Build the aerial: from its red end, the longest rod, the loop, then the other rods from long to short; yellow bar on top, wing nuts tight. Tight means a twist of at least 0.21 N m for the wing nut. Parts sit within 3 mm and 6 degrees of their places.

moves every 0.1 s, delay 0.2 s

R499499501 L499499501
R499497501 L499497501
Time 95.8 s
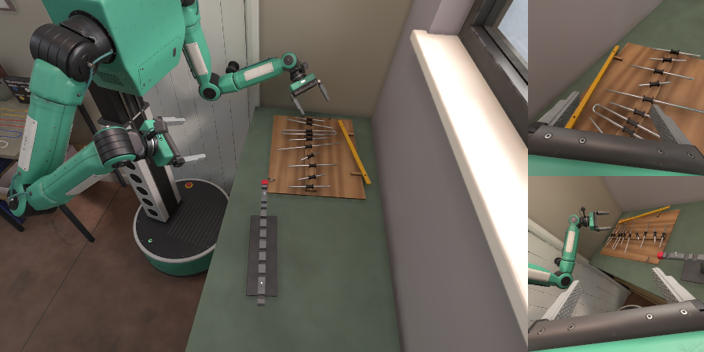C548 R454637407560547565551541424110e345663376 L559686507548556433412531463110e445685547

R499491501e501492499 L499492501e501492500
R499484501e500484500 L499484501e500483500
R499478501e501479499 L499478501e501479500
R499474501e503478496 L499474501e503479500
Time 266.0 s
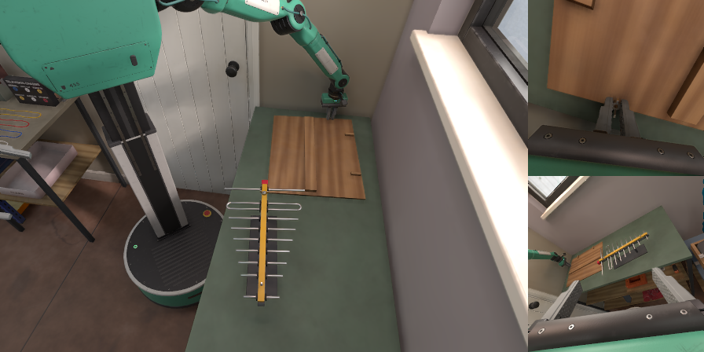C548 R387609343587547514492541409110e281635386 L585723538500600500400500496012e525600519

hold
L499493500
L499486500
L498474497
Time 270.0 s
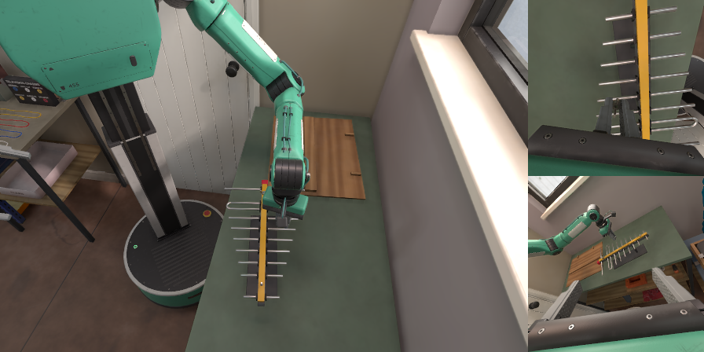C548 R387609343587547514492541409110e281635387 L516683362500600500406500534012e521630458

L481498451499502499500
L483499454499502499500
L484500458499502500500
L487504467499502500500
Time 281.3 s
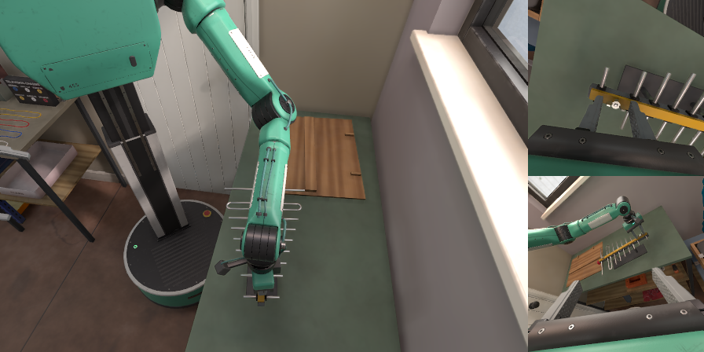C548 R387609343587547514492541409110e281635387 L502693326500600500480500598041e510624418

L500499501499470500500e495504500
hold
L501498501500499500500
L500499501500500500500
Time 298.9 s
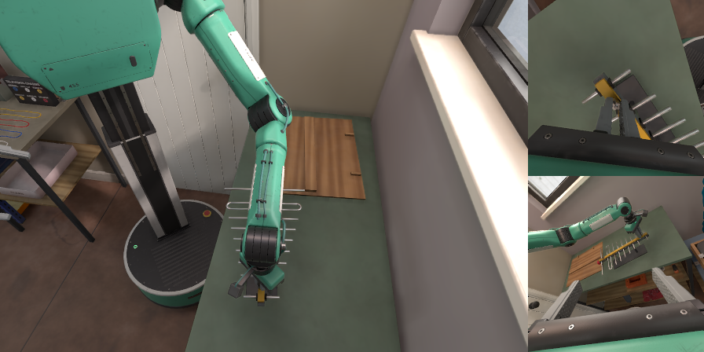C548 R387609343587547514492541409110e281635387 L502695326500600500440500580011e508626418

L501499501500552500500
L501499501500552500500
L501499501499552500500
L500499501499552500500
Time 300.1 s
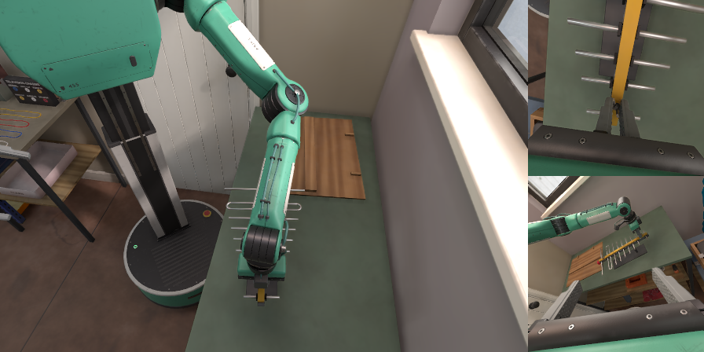C548 R387609343587547514492541409110e281635387 L502695326499600500600501495011e517614415

L500499501500552500500
L500499501500552500500e502491494
L500499501500552500500
L500499501499552500500
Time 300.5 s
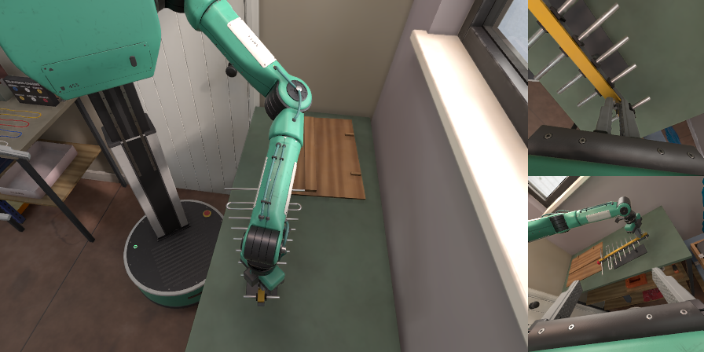C548 R387609343587547514492541409110e281636387 L502695326500600501559501419011e519610413

L500499501499552500500
L500499501500551500500e501492495
L500499501500552500500
L500499502499548500500
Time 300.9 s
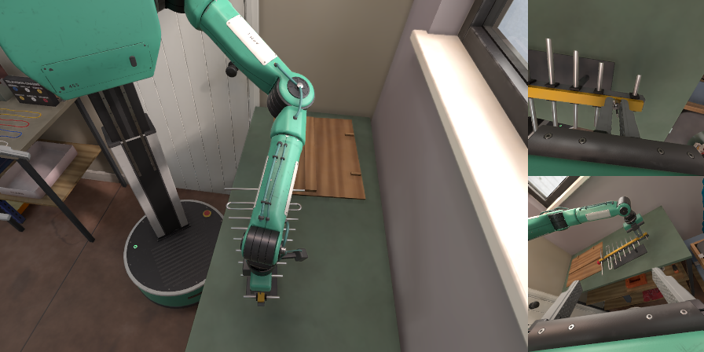C548 R387609343587547514492541409110e281636387 L502695326500600501494501400011e520607412

L500499502499531500500
L500499502500512500500
hold
hold
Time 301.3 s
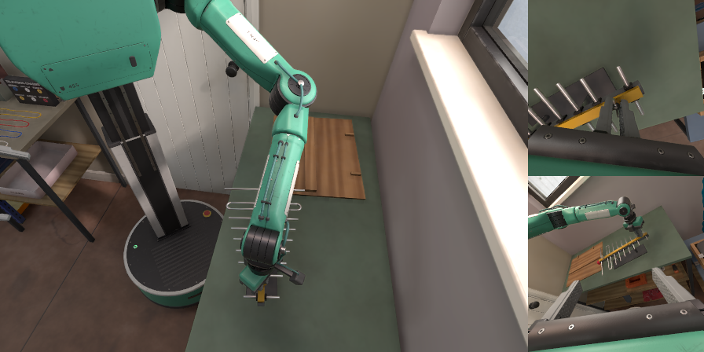C548 R387609342587547514492541409110e281635387 L502695326500600500435500424012e521604411

L500499502500501499513
hold
L500499501500501500500
hold
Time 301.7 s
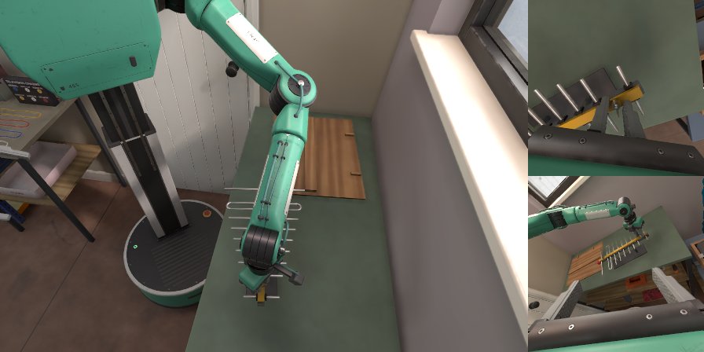C548 R387609343587547514492541409110e281635387 L502695326501600500434500425025e521604411

L500498501
L500494501
L500488502500500500540
L500478503500500500540
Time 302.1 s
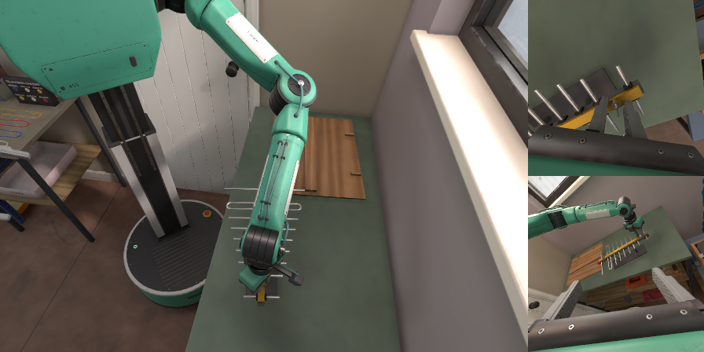C548 R387609343587547514492541409110e281635387 L502694326500600500434500425025e521604411

L499470506500500500540e512484504
L495465516500500500540
L490465527500500500535
L486472537
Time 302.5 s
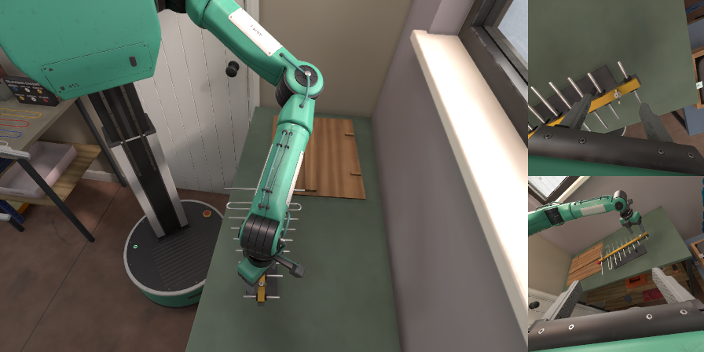C548 R387609343587547514492541409110e281635387 L502684328501600500434500425086e525600412

L484479542
L485485540
L488488533
L491492523
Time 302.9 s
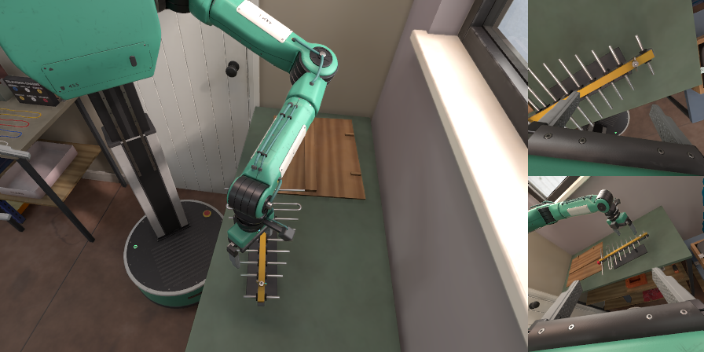C548 R387609343587547514493541409110e281635387 L496673343501600500434500425110e534595423

L495496514
L497498507
L499499503
hold
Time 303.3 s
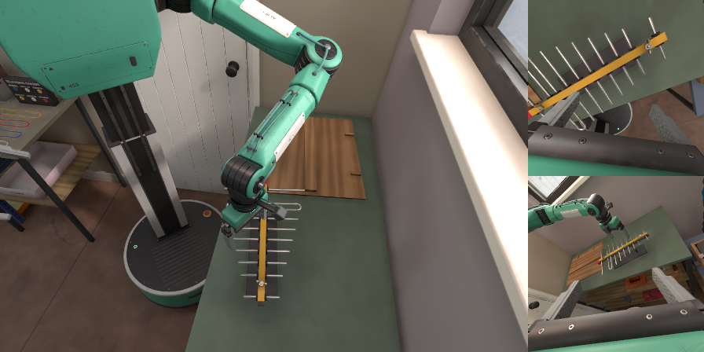C548 R387609343587547514492541409110e281635387 L493670352501600500434500425110e538593430

hold
hold
hold
hold
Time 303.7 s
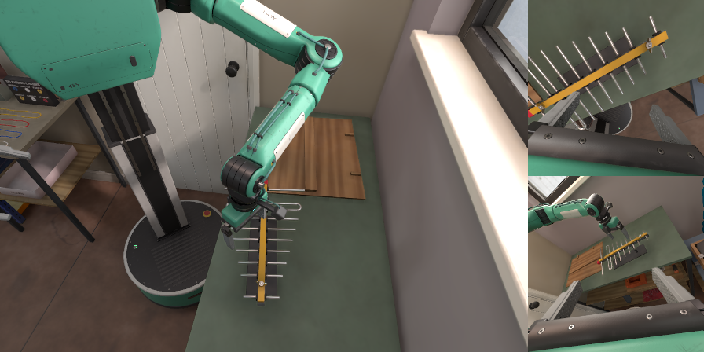C548 R387609343587547514492541409110e281635387 L493670352501600500434501425110e538593431

hold
hold
hold
hold
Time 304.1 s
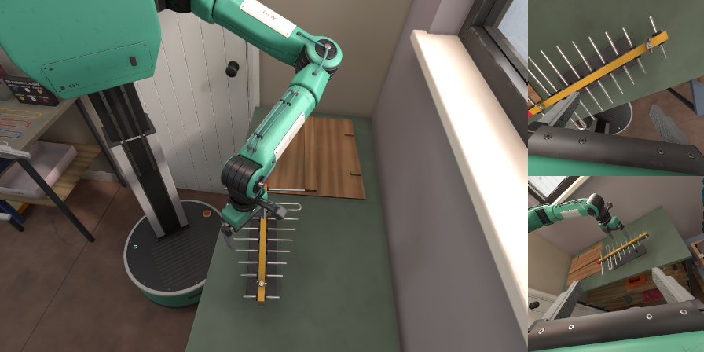C548 R387609343587547514492541409110e281635387 L493670352501600500434501425110e538593430

done
